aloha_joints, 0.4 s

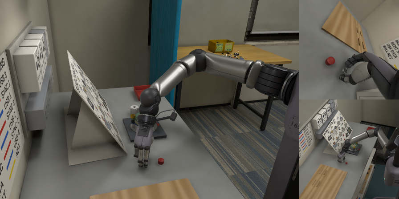R joints 105 75 62 97 -68 -42 -33, 506 -275 13, 0 0 -100, 73 68 0, 30, tips 12 18 105, 20 61 106, 6 60 106, -8 34 55. Torso joints 657. Base. Camera 872 263 546, -51 -74 -43, -83 56 4
[1.824, 1.306, 1.080, 1.687, -1.190, -0.739, -0.573, 0.37, 0.012, 0.018, 0.105, 0.020, 0.061, 0.106, 0.006, 0.060, 0.106, -0.008, 0.034, 0.055, 0.657, 0.000, 0.000, 0.000]

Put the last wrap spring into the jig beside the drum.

[1.822, 1.306, 1.078, 1.687, -1.190, -0.734, -0.573, 0.22, 0.012, 0.024, 0.105, 0.020, 0.054, 0.106, 0.006, 0.054, 0.105, -0.008, 0.034, 0.055, 0.657, 0.000, 0.000, 0.000]
